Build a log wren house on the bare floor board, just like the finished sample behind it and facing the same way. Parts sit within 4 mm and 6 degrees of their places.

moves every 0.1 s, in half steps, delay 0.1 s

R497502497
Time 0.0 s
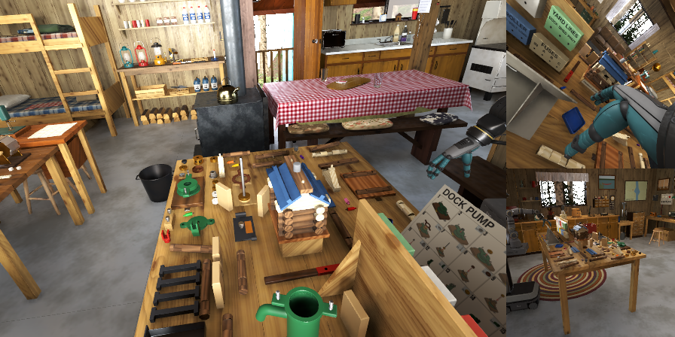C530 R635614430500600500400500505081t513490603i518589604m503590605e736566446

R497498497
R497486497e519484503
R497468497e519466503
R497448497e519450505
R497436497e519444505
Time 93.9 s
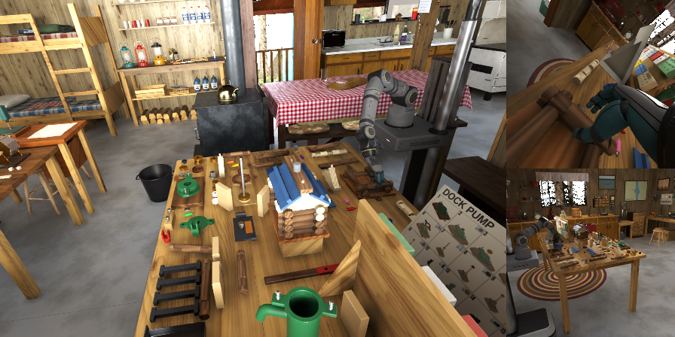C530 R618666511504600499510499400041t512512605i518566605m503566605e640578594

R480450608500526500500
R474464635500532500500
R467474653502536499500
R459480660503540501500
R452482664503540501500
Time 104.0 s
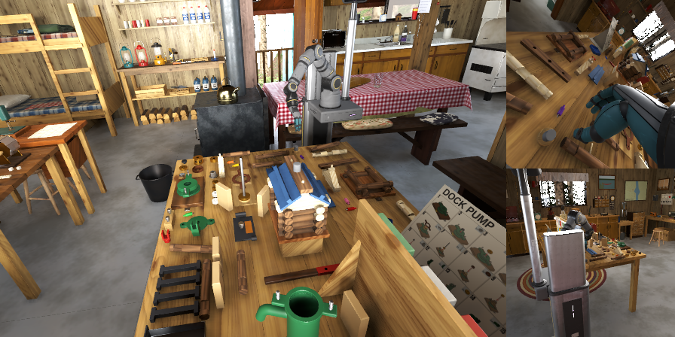C530 R542644613499600500512500401041t512512605i518566605m503566605e574560693

B527446497
B526446497
B523451497
B519461497
B513474498
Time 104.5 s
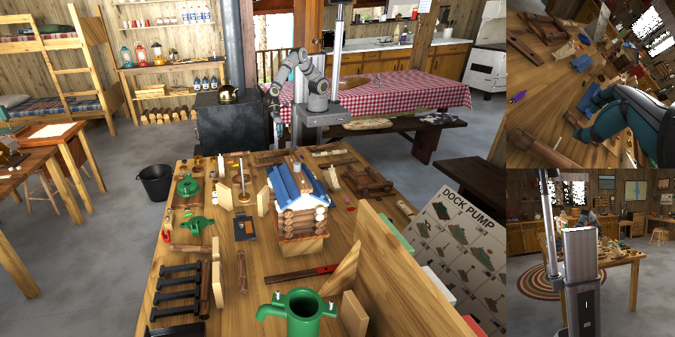C530 R516645597500600500511500401041t512512605i518566605m503566605e550560677

B506488499
hold
hold
hold
hold
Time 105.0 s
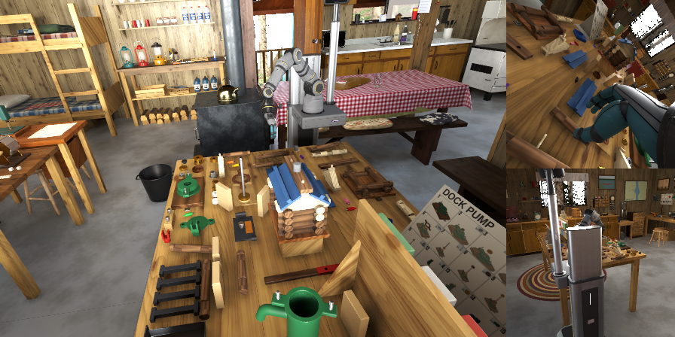C530 R512644595499600500511500401041t512512605i518566605m503566605e547560676

hold
hold
R493518490
R485536476
R477560462
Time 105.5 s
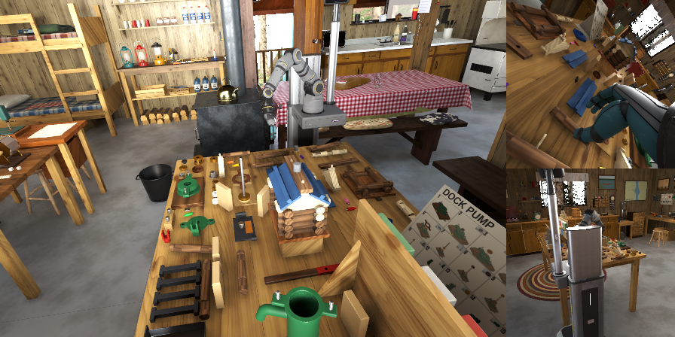C530 R511646594499600500511500401041t512512605i518566605m503566605e546562674

R471576452
R468580450
R471576452499502498500
R475564461
R480550469
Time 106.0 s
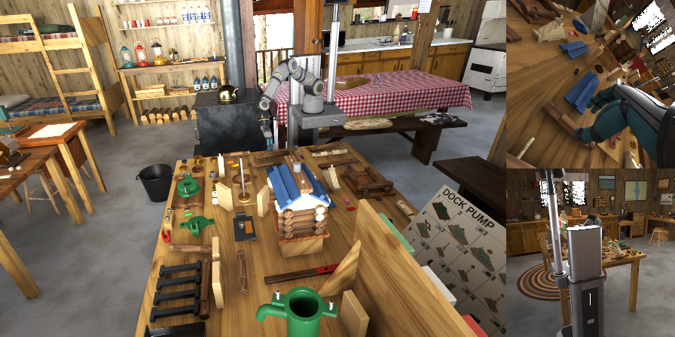C530 R505661585501600500510500401041t512512605i518566605m503566605e539575666

R488532481
R495516489
hold
hold
hold
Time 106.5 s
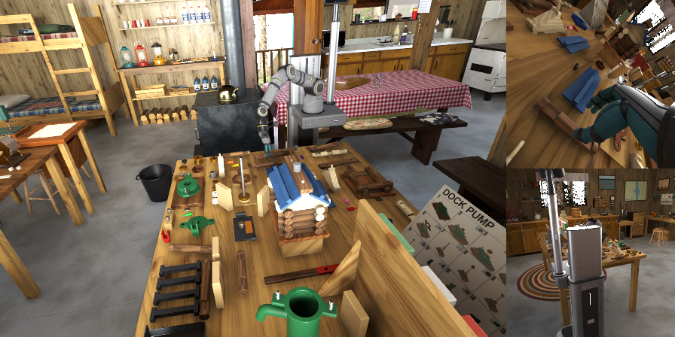C530 R504665582501600500510500401041t512512605i518566605m503566605e538579663

R500520500500498500500
R498540501500496500500
R497562499
R497572499500496500500
R499568498
R500558500
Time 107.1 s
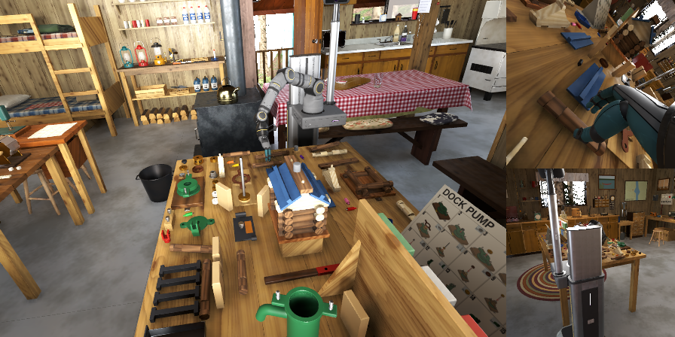C530 R503675582501600500512500401041t512512605i518566605m503566605e535586662

R500536500
hold
hold
hold
hold
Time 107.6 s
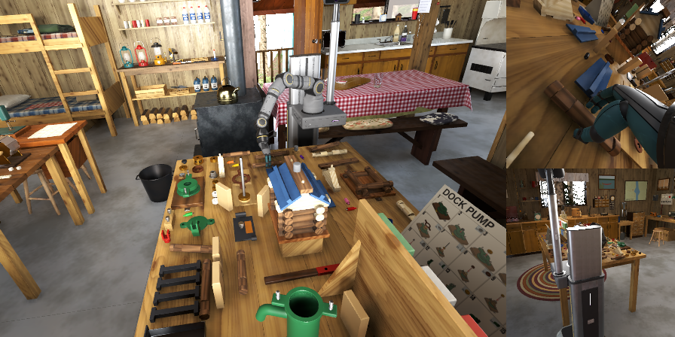C530 R503680582501600500513500401041t512512605i518566605m503566605e534589661

Rt500505500i500495500m500495500
hold
Rt500505500i500495500m500495500
Rt500505500i500495500m500495500
Rt500505500i500495500m500495500
Rt500505500i500495500m500495500
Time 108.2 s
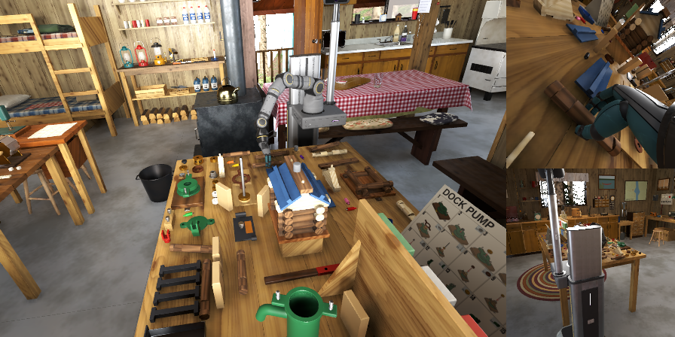C530 R503680582500600500513500401026t513519605i518558605m503558605e534589661

Rt500506500i500495500m500495500
Rt500501500i500499500m500499500
Rt500507498i500496499m501498499
Rt501513496i500493498m501496498
Rt501517495i500491497m501495498
hold
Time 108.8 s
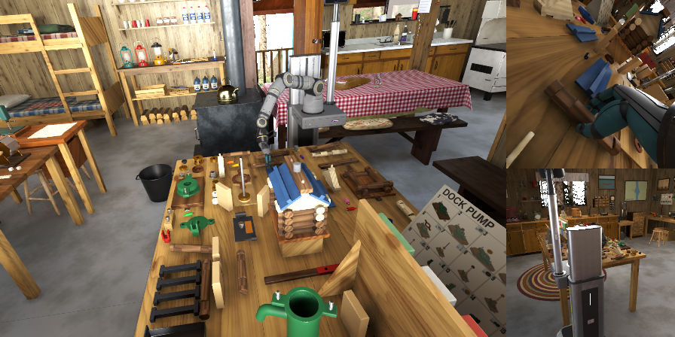C530 R503680582500600500513500401022t513522604i518556605m504557605e534589661

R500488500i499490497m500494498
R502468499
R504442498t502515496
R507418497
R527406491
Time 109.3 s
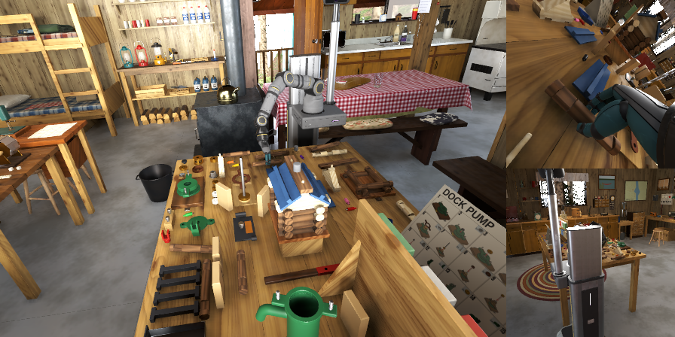C530 R504675582500600500513500401022t513522604i517556605m504557605e535585662

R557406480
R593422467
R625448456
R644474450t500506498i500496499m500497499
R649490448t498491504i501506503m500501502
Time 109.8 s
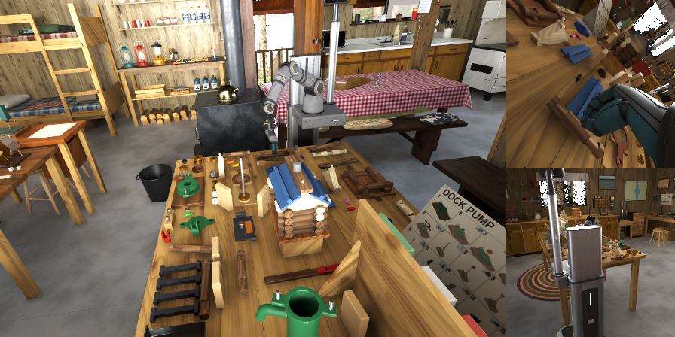C530 R521660576500600500513500401000t514536601i517547603m504551603e545572661

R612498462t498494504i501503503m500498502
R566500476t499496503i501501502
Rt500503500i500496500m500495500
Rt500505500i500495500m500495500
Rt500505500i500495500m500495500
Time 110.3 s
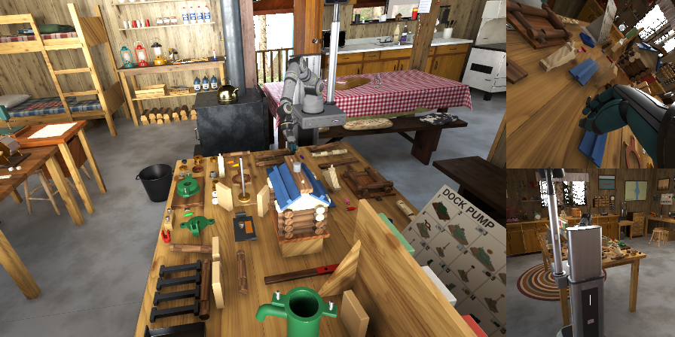C530 R535659571500600500513500401002t513532604i518547605m504547605e551570658

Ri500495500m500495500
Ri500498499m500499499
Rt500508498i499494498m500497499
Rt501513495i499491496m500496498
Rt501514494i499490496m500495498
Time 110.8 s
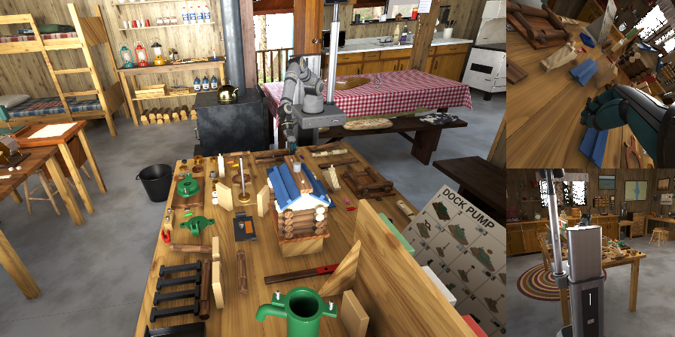C530 R535659571500600500513500401000t513536604i518544605m504543605e551570658

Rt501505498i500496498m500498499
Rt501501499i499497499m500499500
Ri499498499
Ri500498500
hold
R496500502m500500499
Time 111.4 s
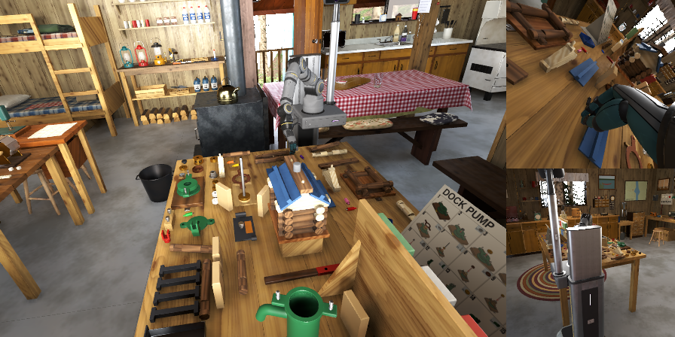C530 R535659571500600500513500401000t512536604i518544606m504542605e551570658

R484502513t500497500i500503500m500505500
R464506528500498500500t500487501i501513501m500515502
R441510545t500480501i500516501m500519502
R425514558500496500500i499517500m500514500
R410516569m500510499
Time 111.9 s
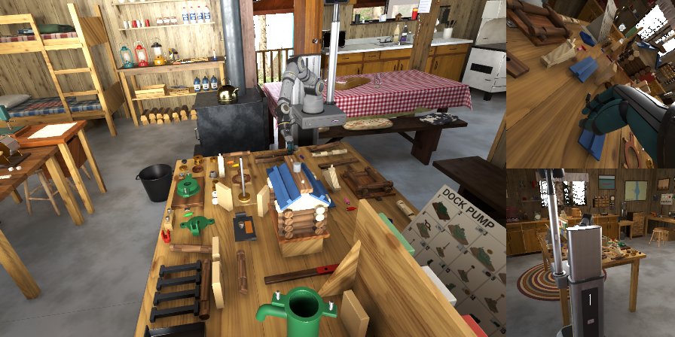C530 R529660575500600500513500401021t512522605i519556606m503557606e546570662

R403518573500496500500
R408516569
R418514563500496500500
R436512549
R451508538
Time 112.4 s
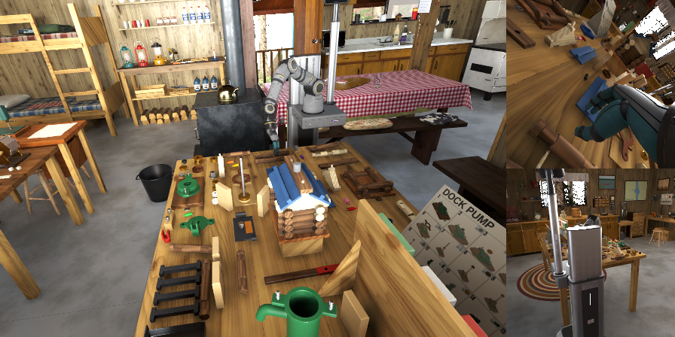C530 R511664590500600500516500401035t512516605i518564606m503564605e538573670

R470504521
hold
R495500504
hold
R500500500
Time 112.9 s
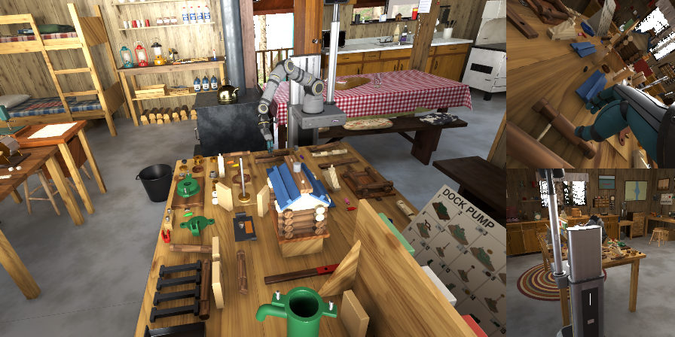C530 R507664593500600500516500401035t512516605i518564606m503564605e536574672

hold
R500506500496500500500
R500514504487500499500
R499528509477500497500
R498542512467500494500
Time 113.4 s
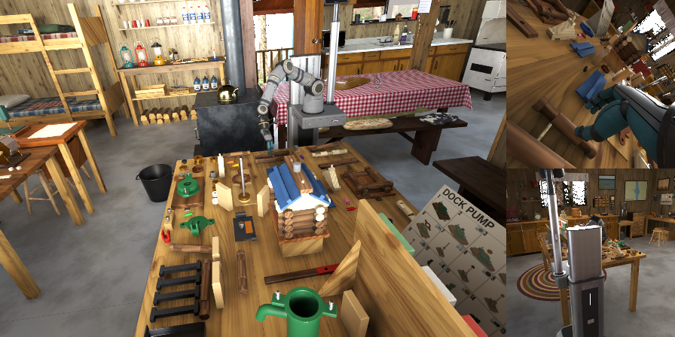C530 R507666593501600495516495401036t512516605i518564606m503564605e533575674

R498554512465500493500
R497560508467502494500
R498558505475502497500
R499552503
R501540502493500499500
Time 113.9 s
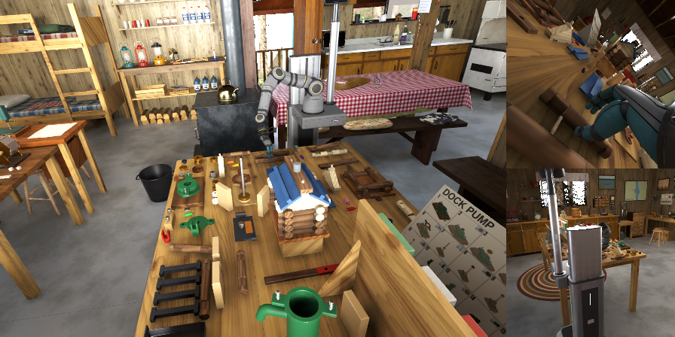C530 R506677594504597476515475404036t512516605i518564606m503564605e523590686

R500524500
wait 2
Rt500499500
hold
Rt500504500i500496500m500497500
Rt500506500i500494500m500495500
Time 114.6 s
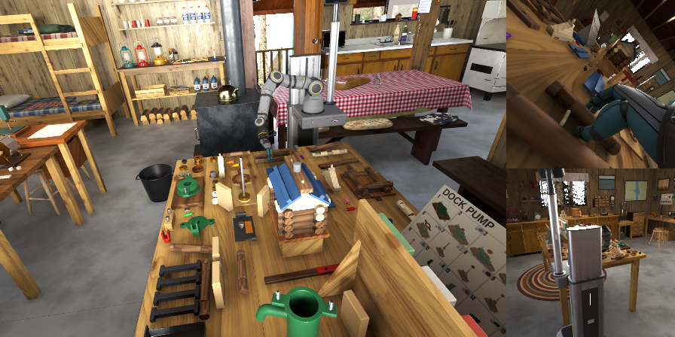C530 R506680594504597475515474405035t512516605i518563606m503563605e522592687

Ri500493500m500495500
Rt500505500i500493500m500495500
Rt500505500i500498500m500495500
Rt500499500m500495500
Rt501505499i500494499m500499500
Rt501511497i500490497m500498498
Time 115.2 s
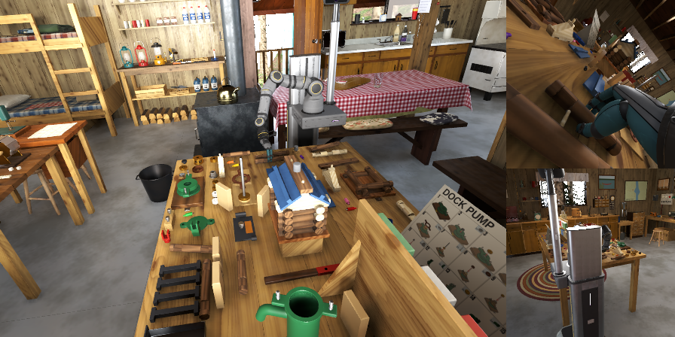C530 R506680594504597475515474405025t513520605i518557606m503557606e521593687

Rt502518495i500487496m500496498
hold
R502500499503500501500t501518495i499487496m500495499
R502498495512500502500t501517495
R503498492521500504500
